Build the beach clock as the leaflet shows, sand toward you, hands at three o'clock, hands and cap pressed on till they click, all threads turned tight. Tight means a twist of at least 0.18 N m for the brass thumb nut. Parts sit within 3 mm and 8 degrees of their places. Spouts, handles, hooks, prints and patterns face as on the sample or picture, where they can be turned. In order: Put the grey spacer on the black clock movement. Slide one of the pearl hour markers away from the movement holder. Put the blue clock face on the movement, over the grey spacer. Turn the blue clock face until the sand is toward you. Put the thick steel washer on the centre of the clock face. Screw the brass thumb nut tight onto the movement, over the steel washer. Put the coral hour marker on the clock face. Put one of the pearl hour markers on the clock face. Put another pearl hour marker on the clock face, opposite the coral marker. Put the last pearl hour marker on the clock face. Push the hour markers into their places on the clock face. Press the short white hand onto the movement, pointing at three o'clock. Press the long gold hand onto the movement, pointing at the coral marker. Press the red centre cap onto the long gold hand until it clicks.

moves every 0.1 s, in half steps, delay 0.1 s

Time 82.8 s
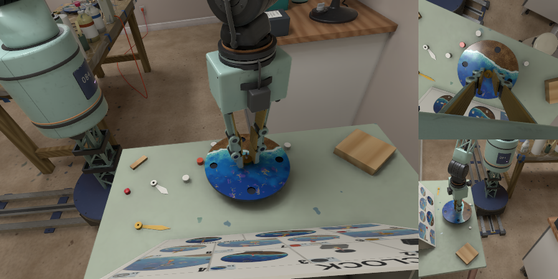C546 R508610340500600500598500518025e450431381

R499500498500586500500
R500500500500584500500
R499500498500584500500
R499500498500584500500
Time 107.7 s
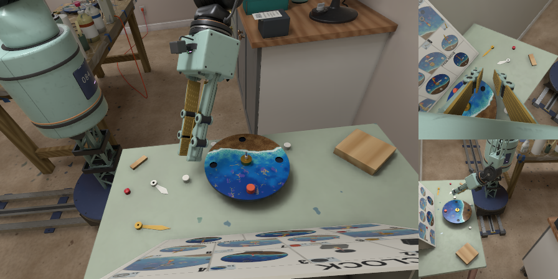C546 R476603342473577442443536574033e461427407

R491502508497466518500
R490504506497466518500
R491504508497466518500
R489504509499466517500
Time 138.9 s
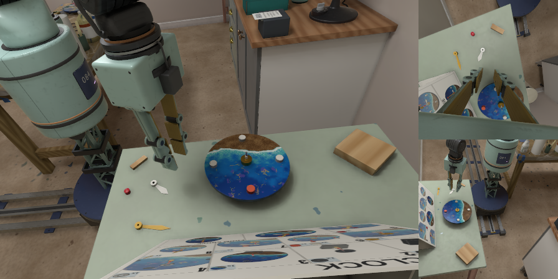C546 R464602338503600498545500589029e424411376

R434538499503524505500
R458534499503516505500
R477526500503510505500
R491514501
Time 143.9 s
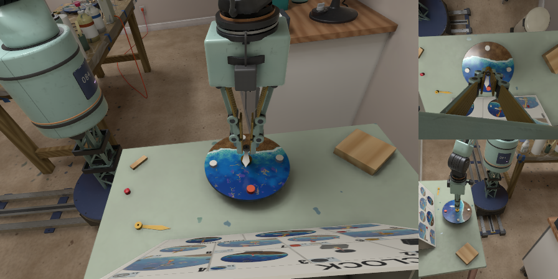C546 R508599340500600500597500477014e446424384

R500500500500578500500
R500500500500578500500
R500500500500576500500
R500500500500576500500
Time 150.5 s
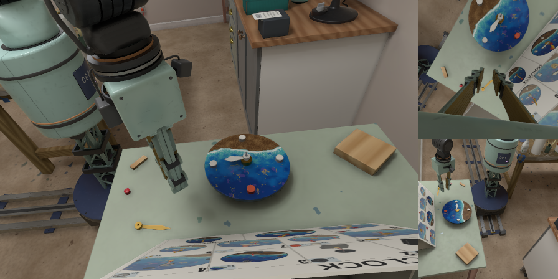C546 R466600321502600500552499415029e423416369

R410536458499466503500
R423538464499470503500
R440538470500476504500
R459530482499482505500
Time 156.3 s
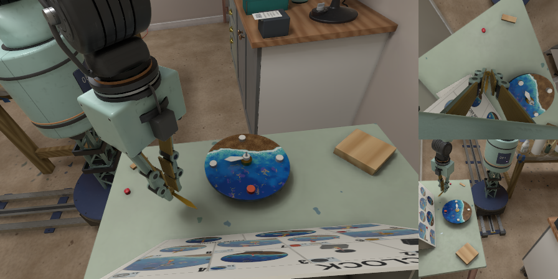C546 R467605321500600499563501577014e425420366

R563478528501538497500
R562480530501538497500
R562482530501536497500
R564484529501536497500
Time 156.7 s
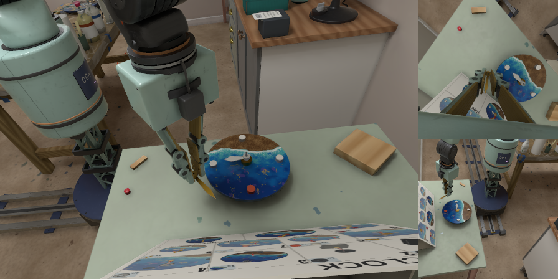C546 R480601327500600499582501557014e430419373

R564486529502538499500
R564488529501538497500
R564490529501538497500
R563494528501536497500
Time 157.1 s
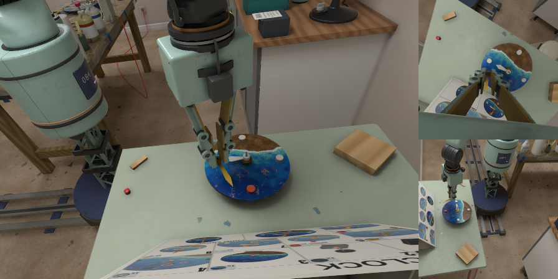C546 R493598333500600499594500533014e437419379

R560500527502536499500
R552506525502532499500
R543510521502528499500
R527512514502520499500
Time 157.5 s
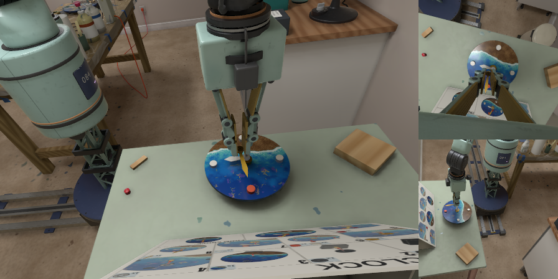C546 R505598339499600499600501509014e443422383

R516510507501512497500
hold
hold
R500500500
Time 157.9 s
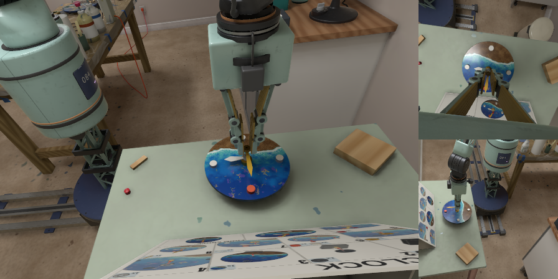C546 R508600340500600499600500501014e446424384

hold
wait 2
R500502500
R500504500
R501506502
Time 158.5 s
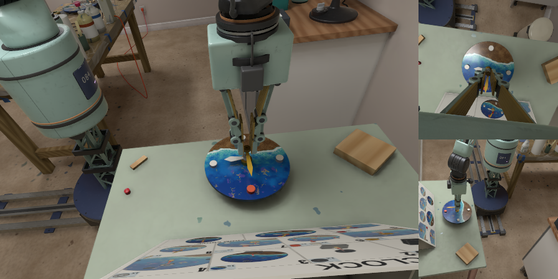C546 R508600340500600500600500501014e446424384

R501506502
R500506500
R498508501
R498508501
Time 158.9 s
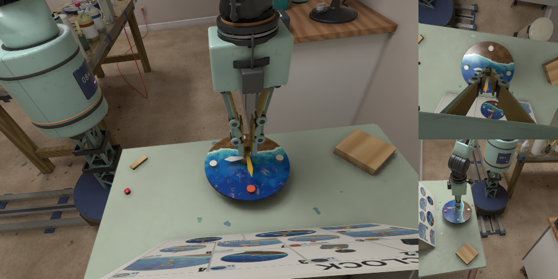C546 R508601340500600499600500501014e446425384

R500508500
hold
R500504500
hold
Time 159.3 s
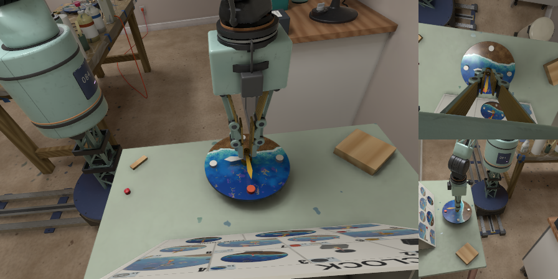C546 R508602340500600500600500501014e447426383

hold
hold
R500502500
R502508499
R500518500
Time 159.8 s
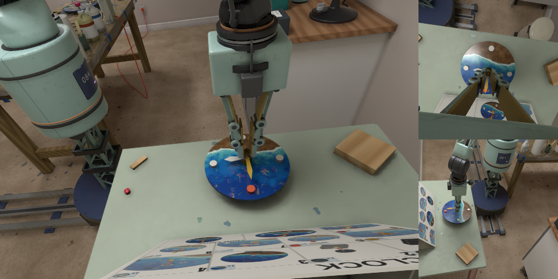C546 R508603340500600500600500501014e447426383

R500524500
R500526500
R500532500
R500538500
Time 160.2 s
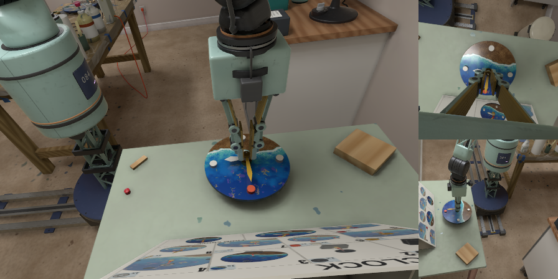C546 R508605340500600499600500501014e448428383

R500544500
hold
hold
R500540500
R500534500
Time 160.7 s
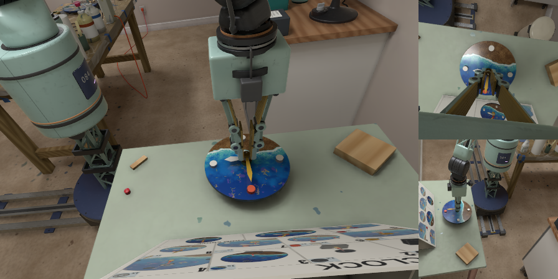C546 R508605340500600499600500501014e448428382

R500524500
R500512500
R500506500
R500502500
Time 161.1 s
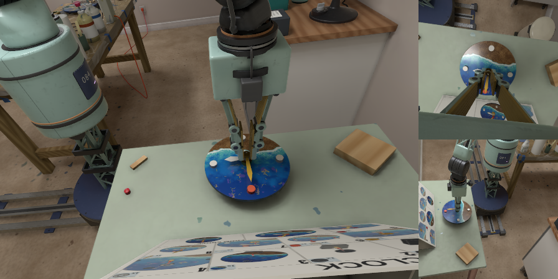C546 R508605340500600499600500501014e448427383

hold
R500500500501500502512
hold
hold
hold
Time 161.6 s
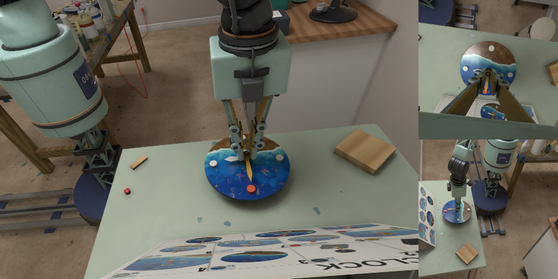C546 R508605340499600500600501501015e448428383

hold
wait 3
R500494500
R500486500
R495472499
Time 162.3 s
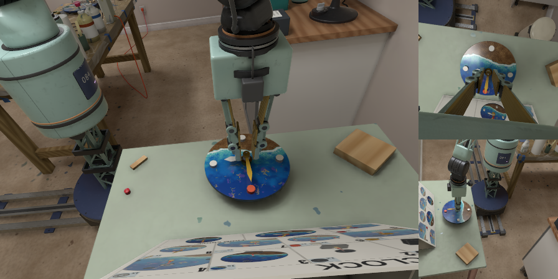C546 R508605340499600500600501501026e448427383

R486462499499500498503
R466458497
R443462494499498498500
R418476491
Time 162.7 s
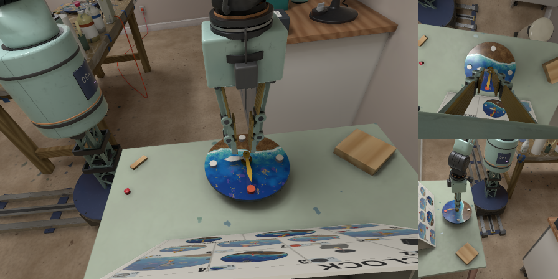C546 R504597340500600499600500501030e443421384

R399490490500498500500
R390504491
R387512490
R387518490
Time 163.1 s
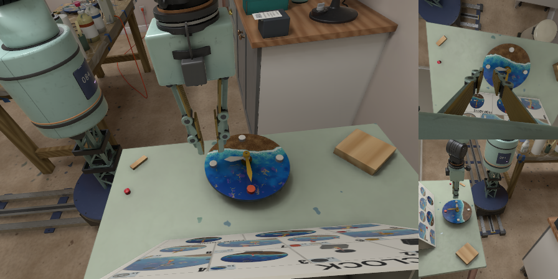C546 R485594338502600498600498503029e432413382

R387520490
R387524490
R387530490
R392534490500502504500
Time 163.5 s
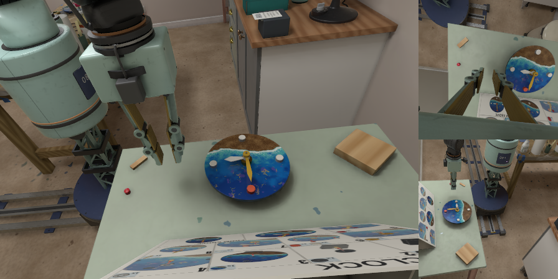C546 R462598336503600499600497503029e421409376

R396538490
R409540491501502506500
R424540494
R450534497
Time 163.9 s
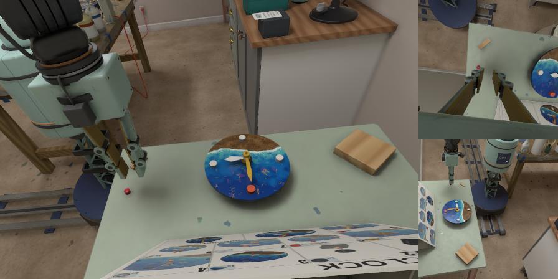C546 R440606334502600499600498501029e413411367

R471524498502500503500
R490512499
R497506499
hold
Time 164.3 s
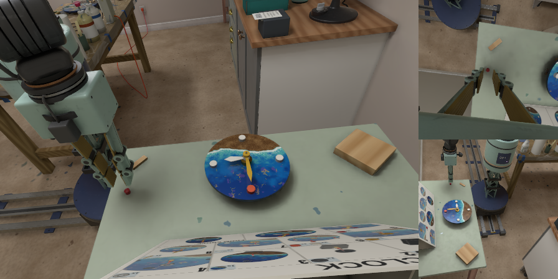C546 R433611333501600500600499501029e411414362

R500500500
hold
R500508500
R500518500
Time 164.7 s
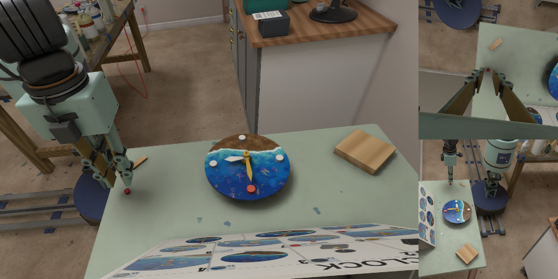C546 R433611333500600500600500501029e411414362

R500530500
R500536500
R500540500498500501500
R500536500
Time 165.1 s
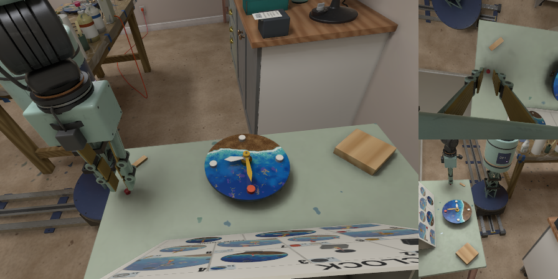C546 R433616333500600500600500501029e414418359

R502524499
R500514500
hold
hold
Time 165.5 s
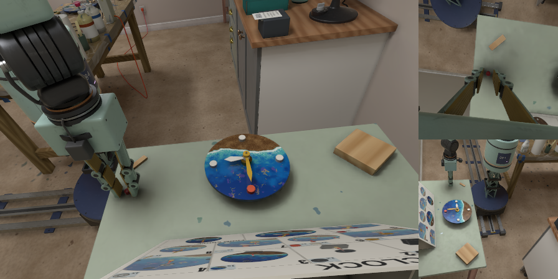C546 R433622333499600500600501501029e417423356

R500500500
hold
R500500500500500500471
hold
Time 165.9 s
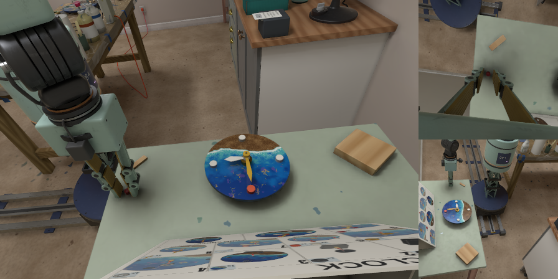C546 R433622333499600500600501501029e417423356

hold
hold
hold
hold
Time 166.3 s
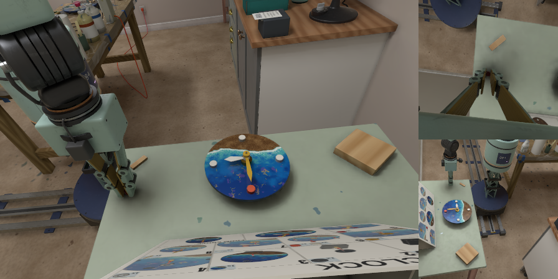C546 R433622333499600500600501501013e417423356

hold
hold
hold
hold
R502494499
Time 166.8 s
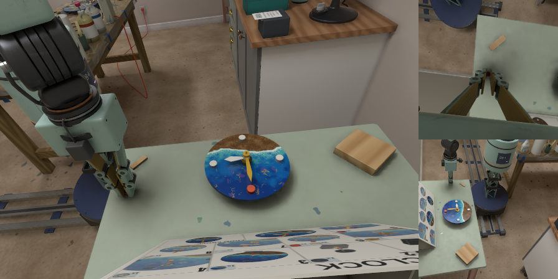C546 R433622333499600500600501501012e417423356

R504486500
R515472502
R531462505
R552452506500500500500
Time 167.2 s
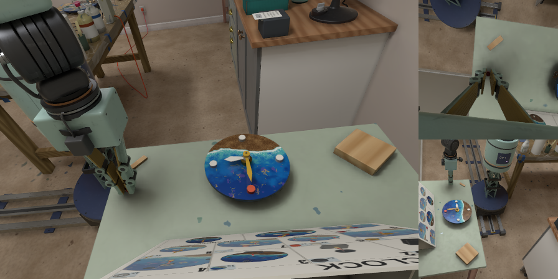C546 R435618334500600500600500501012e416421358

R570448505499500498500
R586452507499498498500
R596460508
R601466510501498497500
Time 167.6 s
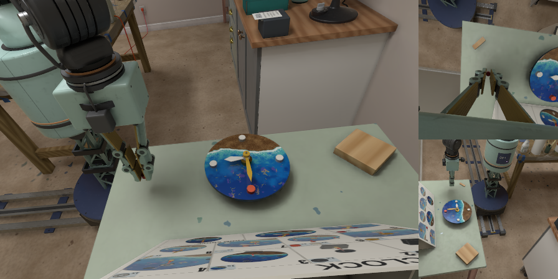C546 R450608335499600499600501502012e420414368

R603468509
R603470509
R604474510
R606478509
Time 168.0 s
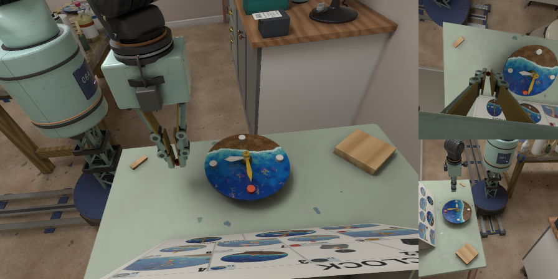C546 R471601337499600499600501502012e428414376

R606480509
R605486508
R600492508
R588502508501502497500
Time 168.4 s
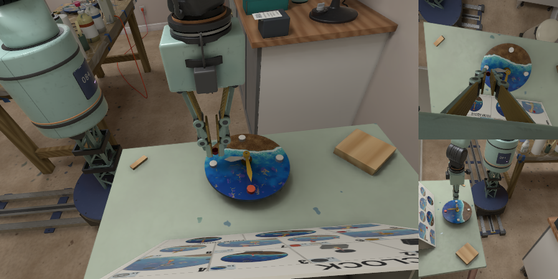C546 R493597339499600499600501502012e437417382

R574508507
R551510504
R529510502501500497500
R512506500
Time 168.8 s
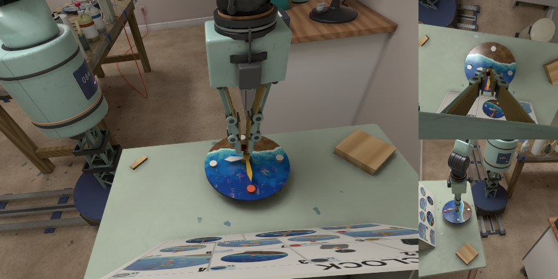C546 R507599340499600500600501502012e445423384

hold
R500500500
hold
hold
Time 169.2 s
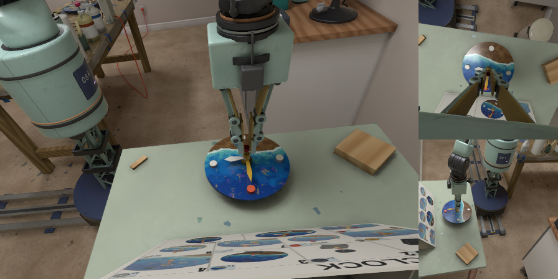C546 R508599340500600500600500501012e446424384

hold
R500502500
R500504500
R500506500
R500508500
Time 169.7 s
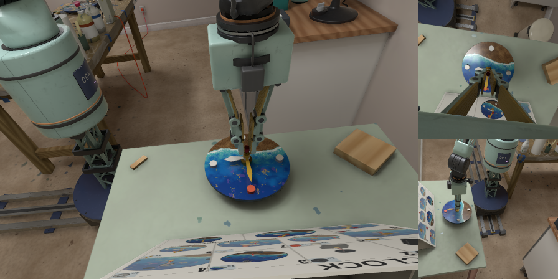C546 R508600340500600500600500501012e446424384

R500508500
R500508500
R500508500
R500508500
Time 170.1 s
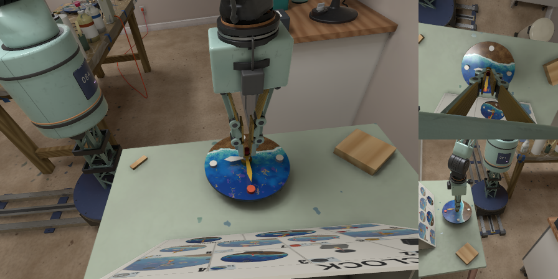C546 R508601340500600500600500501012e447425383

hold
R500504500
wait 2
R500504500
R500508500
R500514500
R500522500
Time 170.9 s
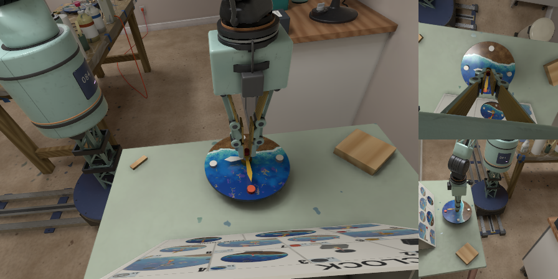C546 R508602340500600500600500501012e447426383

R500530500
R500538500
R500540500
R500544500
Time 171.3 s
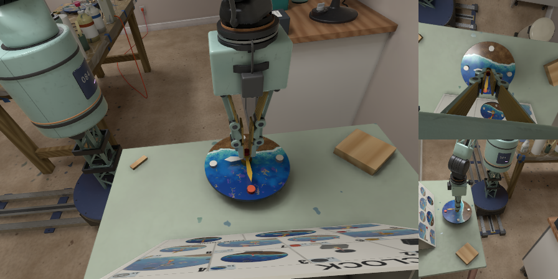C546 R508602340500600500600500501012e447427383

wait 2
R500540500502500499500
R500534500
R500524500
R500512500
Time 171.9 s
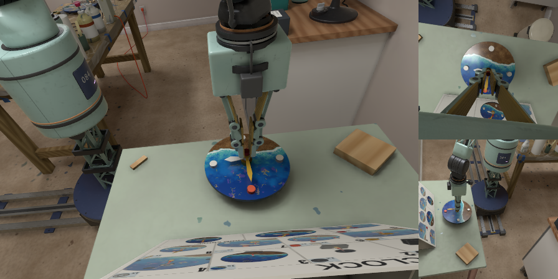C546 R508602340500600500600500501012e447426383

R500506500
R500502500
hold
R500500500500500500512
hold
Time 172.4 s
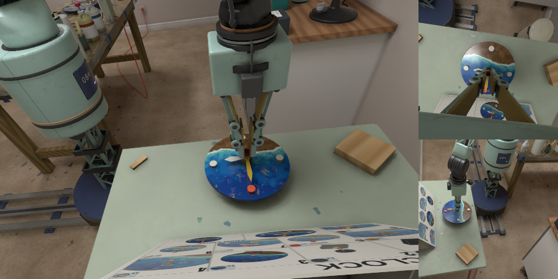C546 R508602340500600500600500501012e447426383

hold
hold
hold
hold
R498494501
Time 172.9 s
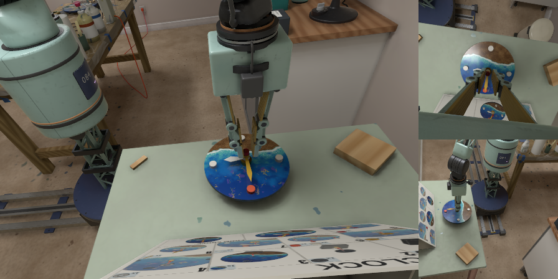C546 R508602340500600500600500502023e447426383

R497486502499500498540
R491470505494500494540
R483454510491500489540
R471438522487500482540
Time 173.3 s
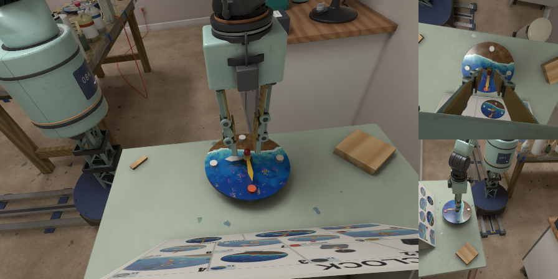C546 R506599341503600498600497502044e445423384

R459430529485500479540
R450428537484500477540
R448434538484500477540
R452446533487500482535
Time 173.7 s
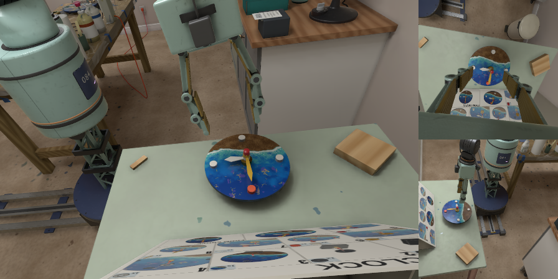C546 R498584347520597486598481503102e431405394

R461456528490500487500
R475472517493500492500
R486486511497500495500
R491492505499500498500
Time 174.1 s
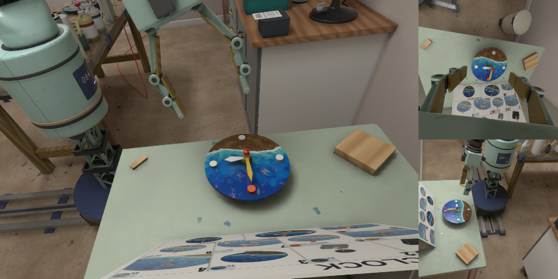C546 R491576352529593479596471505129e420394402

R497496502
R498496501500500500500
hold
hold
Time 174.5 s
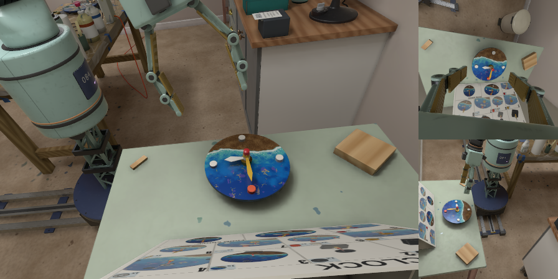C546 R490575353531593478595470505130e418393404

R500500500
hold
hold
hold
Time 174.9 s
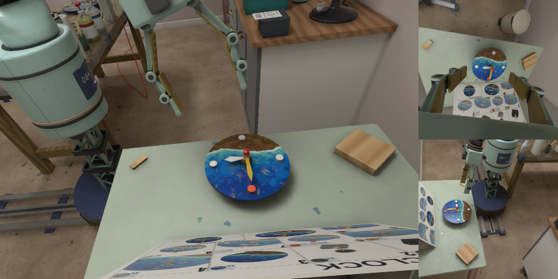C546 R490575353531593478595470505130e418393404

hold
hold
hold
hold
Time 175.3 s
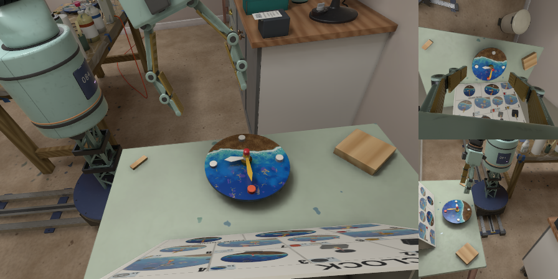C546 R490575353531593478595470505129e418393404

done
